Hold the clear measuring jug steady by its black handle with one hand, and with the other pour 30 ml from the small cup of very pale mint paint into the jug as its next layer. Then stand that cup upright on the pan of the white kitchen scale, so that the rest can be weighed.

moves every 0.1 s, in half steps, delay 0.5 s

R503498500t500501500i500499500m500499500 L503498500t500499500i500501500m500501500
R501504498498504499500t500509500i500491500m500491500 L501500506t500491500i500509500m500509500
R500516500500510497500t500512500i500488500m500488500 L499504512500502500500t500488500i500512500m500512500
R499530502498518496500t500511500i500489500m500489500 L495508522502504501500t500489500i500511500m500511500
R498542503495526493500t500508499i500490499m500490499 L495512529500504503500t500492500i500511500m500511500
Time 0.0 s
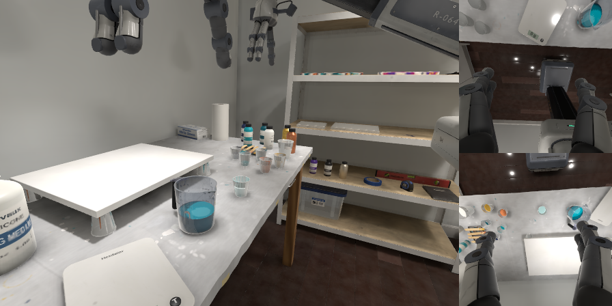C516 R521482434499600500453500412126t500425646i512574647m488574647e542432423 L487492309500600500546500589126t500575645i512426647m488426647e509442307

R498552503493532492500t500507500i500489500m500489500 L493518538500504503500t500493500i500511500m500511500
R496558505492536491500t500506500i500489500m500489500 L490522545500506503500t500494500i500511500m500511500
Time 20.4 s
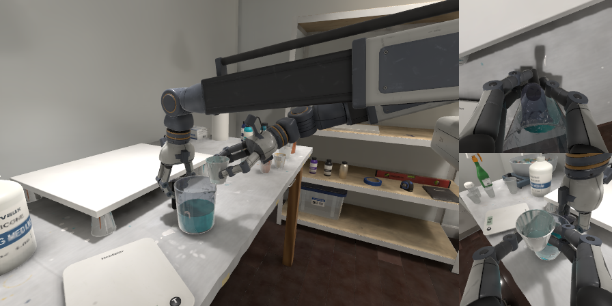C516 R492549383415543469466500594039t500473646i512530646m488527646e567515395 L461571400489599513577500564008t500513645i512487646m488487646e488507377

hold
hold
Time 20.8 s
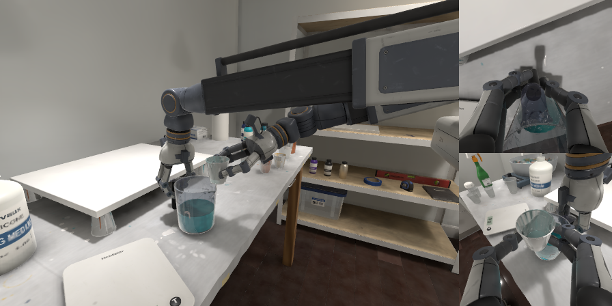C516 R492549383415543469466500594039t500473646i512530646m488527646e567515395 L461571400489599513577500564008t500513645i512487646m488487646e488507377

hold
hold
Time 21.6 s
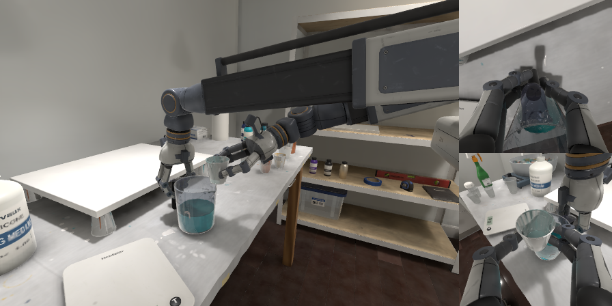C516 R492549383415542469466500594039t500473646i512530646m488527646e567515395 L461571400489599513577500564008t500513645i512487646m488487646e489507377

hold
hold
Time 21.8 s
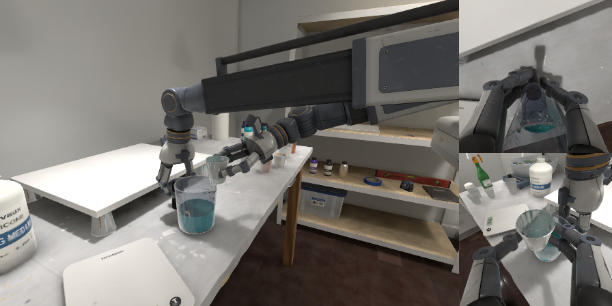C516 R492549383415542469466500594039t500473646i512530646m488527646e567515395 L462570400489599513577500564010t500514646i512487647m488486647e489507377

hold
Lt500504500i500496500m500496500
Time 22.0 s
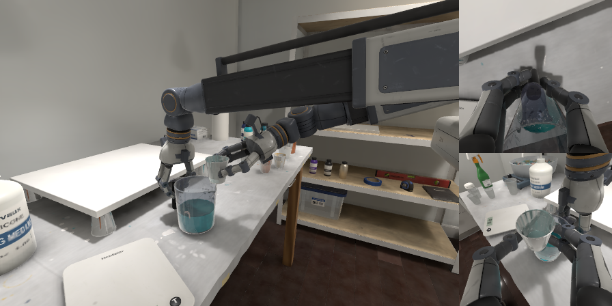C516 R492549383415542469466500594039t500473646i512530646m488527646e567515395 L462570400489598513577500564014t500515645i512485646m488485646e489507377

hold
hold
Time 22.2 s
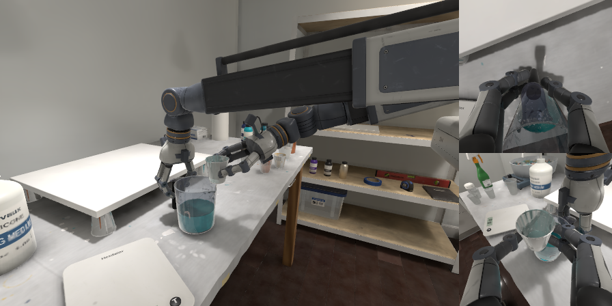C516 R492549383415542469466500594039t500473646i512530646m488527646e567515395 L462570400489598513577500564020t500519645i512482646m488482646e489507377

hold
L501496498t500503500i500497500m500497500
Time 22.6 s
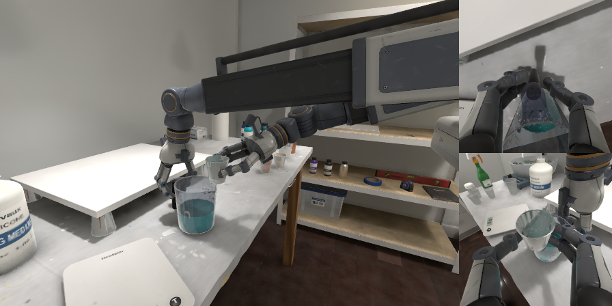C516 R492549383415542469466500594039t500473646i512530646m488527646e567515395 L462570400489598513577500564027t500523645i512479646m488479647e489507377

L504480498t500504500i500496500m500496500
L504478498t500504500i500496500m500496500
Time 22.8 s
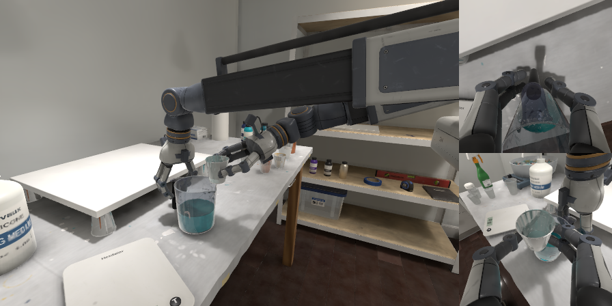C516 R492549383415542469466500594039t500473646i512530646m488527646e567515395 L462570400489598513577500564029t500524645i512478646m488478647e489507377

L505476497t500504500i500495500m500495500
R500496497 L505472494500502500500t500504500
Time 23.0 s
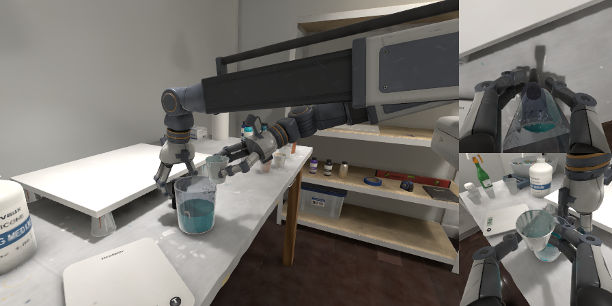C516 R492549383415542469466500594039t500473646i512530646m488527646e567515395 L462570400489599513577500564032t500526645i512476646m488476647e489506377

R496492486 L506458492t500505500i500495500m500495500
R487486472 L506440492
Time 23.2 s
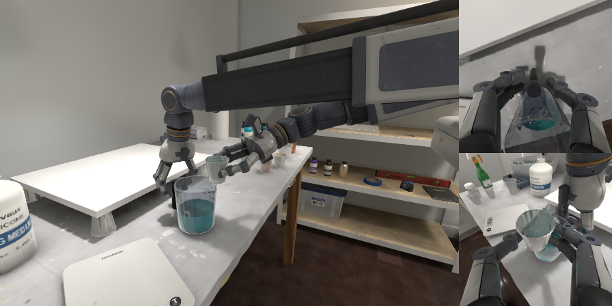C516 R492549383415542469466500594039t500473646i512530646m488527646e567515395 L462568399489598513577500564037t500528646i512474647m488474647e489505377

R475482455 L509418489500498500500
R462482445 L509404482
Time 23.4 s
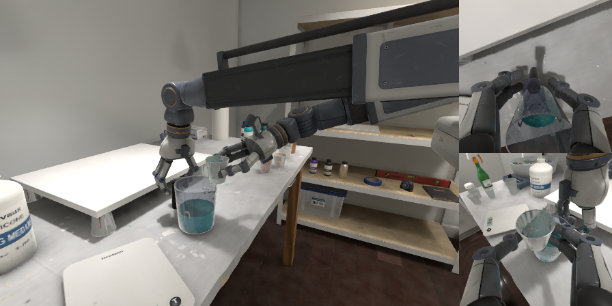C516 R492549383415542469466500594039t500473646i512530646m488527646e567515395 L462566399489598513577500564042t500530646i512471647m488471647e489503377

R448490434 L505396474498496499500
R437502428500498500500 L499400469497494498500
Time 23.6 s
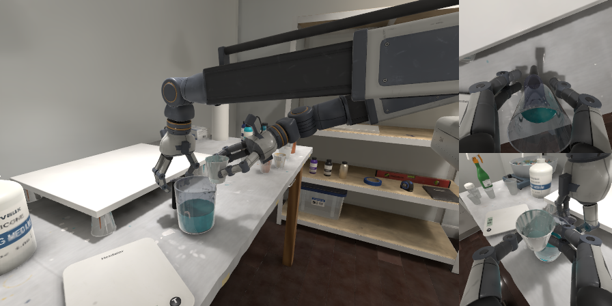C516 R491549382415542469466500594039t500473646i512530646m488527646e567514394 L462563399489598513577500564046t500533646i512469647m488469647e490500376

R430510424 L493410467497492498500
R426514426502496501500 L494422469497492498500
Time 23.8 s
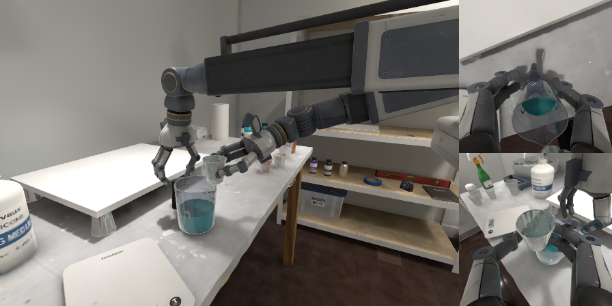C516 R489547378415542469466500594039t500473646i512530646m488527646e565513391 L463555398489598513577500564050t500535646i512467647m488467647e490494375

R426516426 L496440476
R427516427499496502500 L498456483498496499500
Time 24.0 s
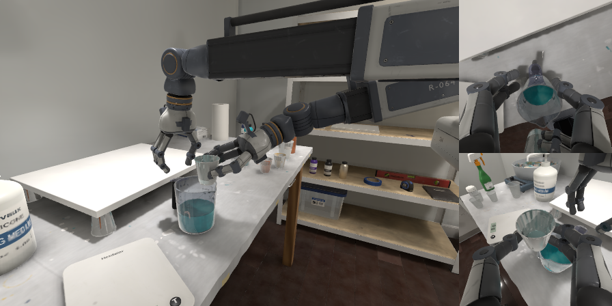C516 R484546372415542469466500594039t500473646i512530646m488527646e560513386 L464545395489599513576500565051t500535646i512467647m488467647e491485373

R429516426 L500478490
R430522430500498500500
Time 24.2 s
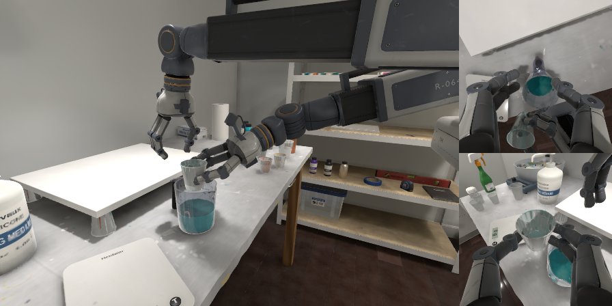C516 R477548364415542468465500594039t500473646i512530646m488527646e553514381 L463536392489599512574500567051t500535645i512467647m488467647e490477371

R443544440500498500500
R458568457500498500500
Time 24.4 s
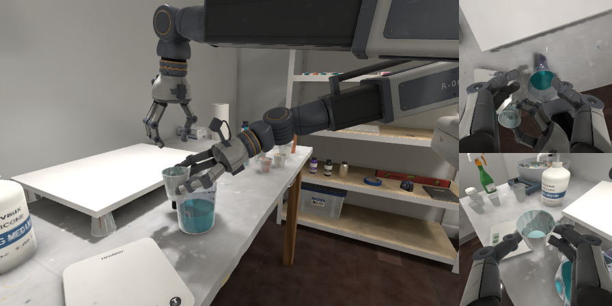C516 R469549357415542468464499593039t500473646i512530646m488527646e545516375 L462529389490599511573500568051t500535645i512467647m488467647e490472369

R474580475 L503496500
R488580486
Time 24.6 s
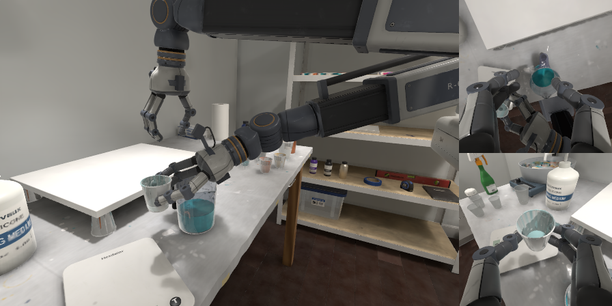C516 R461551349416542466463500593039t500473646i512530646m488527646e537518370 L462527388490599510572500569051t500535645i512467647m488467647e489469368

R497564495
R501546498
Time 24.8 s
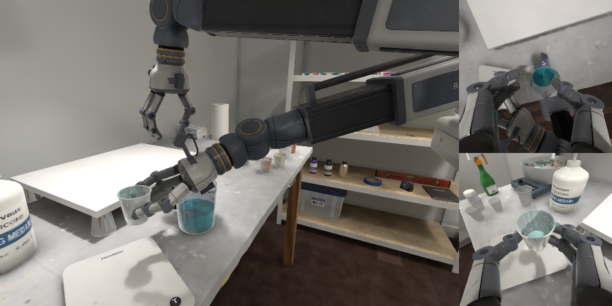C516 R454555343416542466462500593039t500473646i512530646m488527646e530522365 L462527388490599510572500569051t500535645i512467647m488467647e489470368

R503528500
R503518500
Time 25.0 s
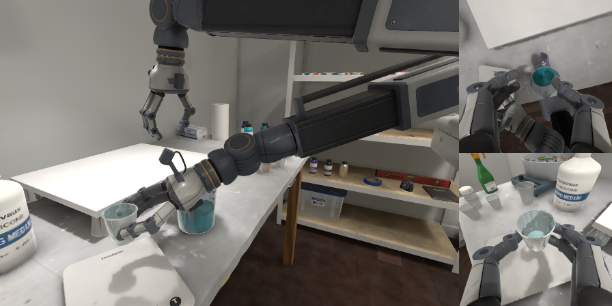C516 R451564340416542466462500592039t500473646i512530646m488527646e526529362 L462527388490599510572500569051t500535645i512467647m488467647e489470368

R502508501
hold
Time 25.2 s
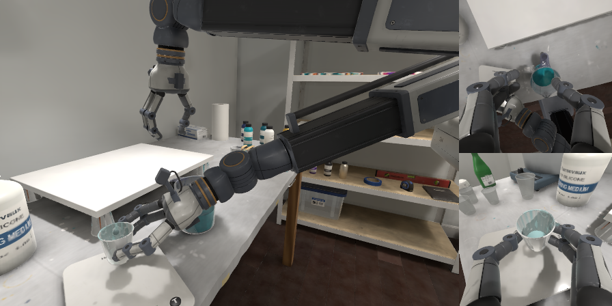C516 R450571339416542466462500593039t500473646i512530646m488527646e525536362 L462527388490599510572500569051t500535645i512467647m488467647e489469368

hold
R501496498
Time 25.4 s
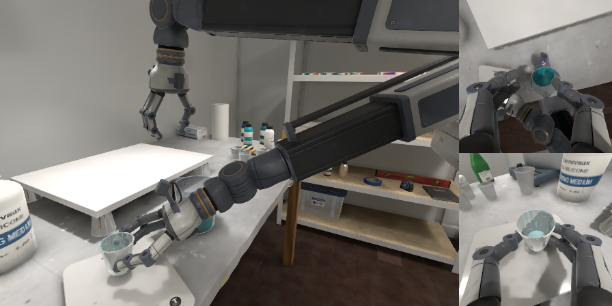C516 R450575339416542466462500593039t500473646i512530646m488527646e525539361 L462527388490599510572500569051t500535645i512467647m488467647e489469368

hold
hold
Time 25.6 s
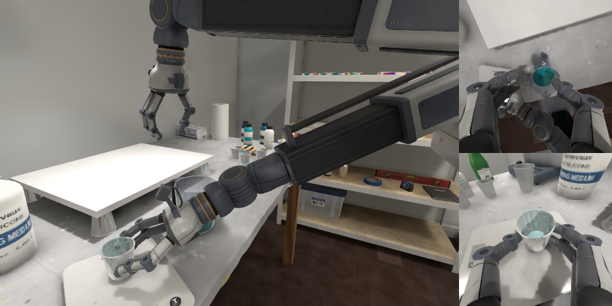C516 R450576339416542466462500593039t500473646i512530646m488527646e525540361 L462527388490599510572500569051t500535645i512467647m488467647e489469368

hold
hold
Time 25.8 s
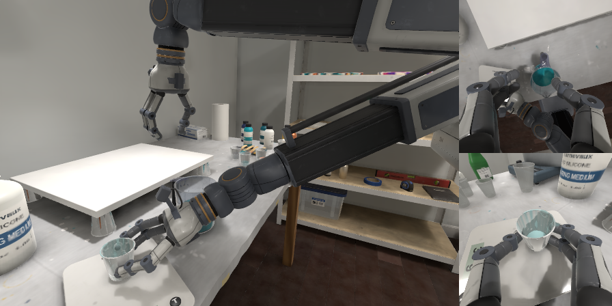C516 R450576339416542466462500593039t500473646i512530646m488527646e525540362 L462527388490599510572500569051t500535645i512467647m488467647e489469368

L504498501
hold
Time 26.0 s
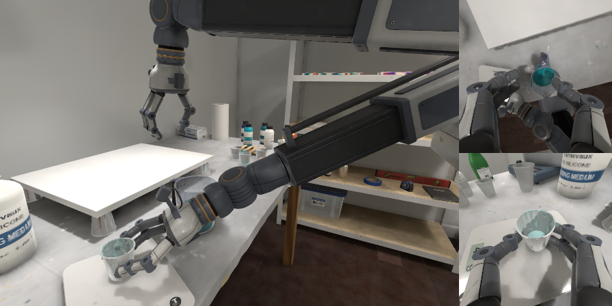C516 R450576339416542466462500593039t500473646i512530646m488527646e525540361 L462527388490599510572500569051t500535645i512467647m488467647e489469368

hold
hold
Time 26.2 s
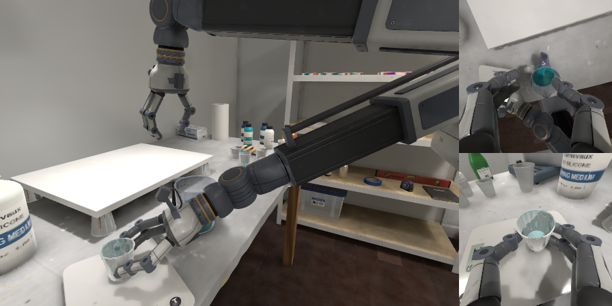C516 R450576339416542466462500593039t500473646i512530646m488527646e525540361 L462527388490599510572500569051t500535645i512467647m488467647e489469368

R503500500
R503502500t500507498i500494499m500495499
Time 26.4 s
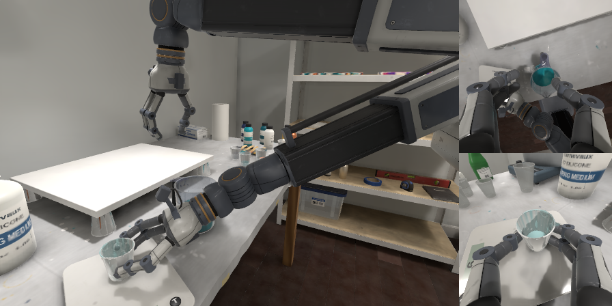C516 R450576339416542466462500593039t500473646i512530646m488527646e525540361 L462527388490599510572500569051t500535645i512467647m488467647e489469368

R503502500t500502500i500498500m500498500
Rt500499500i500501500m500501500
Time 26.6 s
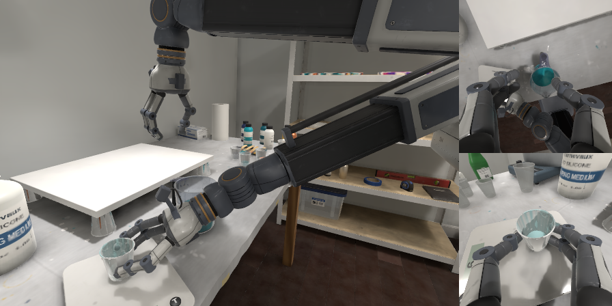C516 R450576339416542466462500593039t500473646i512530646m488527646e525540361 L462527388490599510572500569051t500535645i512467647m488467647e490470369

Rt500498500i500502500m500502500
Rt500497500i500503500m500504500
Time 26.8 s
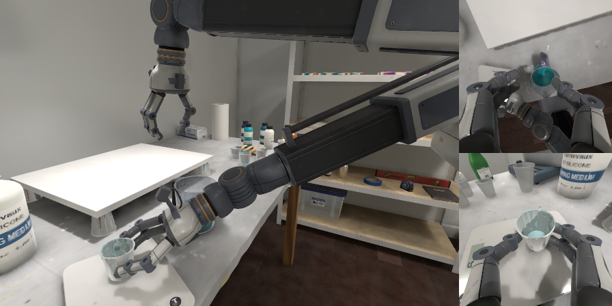C516 R450576339416542466462500593039t500473646i512530646m488527646e525540361 L462527388490599510572500569051t500535645i512467647m488467647e490470369

Rt500496500i500504500m500505500
Rt500490500i500508500m500509500
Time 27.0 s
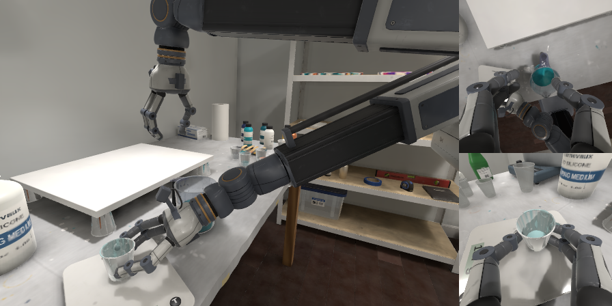C516 R450577339416542466462500593039t500473646i512530646m488527646e525540361 L462527388490599510572500569051t500535645i512467647m488467647e490470369

Ri500505500
hold
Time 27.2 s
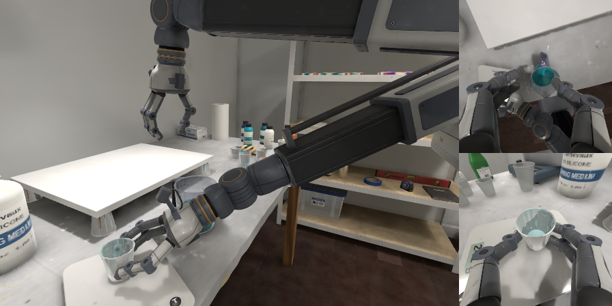C516 R450577339416542466462500593041t500471646i512531647m488528646e525541361 L462527388490599510572500569051t500535645i512467647m488467647e490470369

hold
R502496501t500496500i500503500m500504501
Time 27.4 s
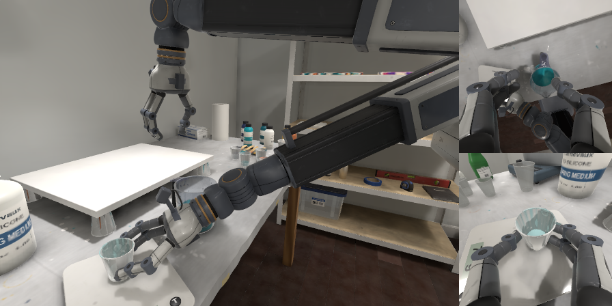C516 R450577339416542466462500593045t500469646i512533647m488530646e525541361 L462527388490599510572500569051t500535645i512467647m488467647e490470369

R512490504t500493500i500507500m500508501
R521480509m500507500
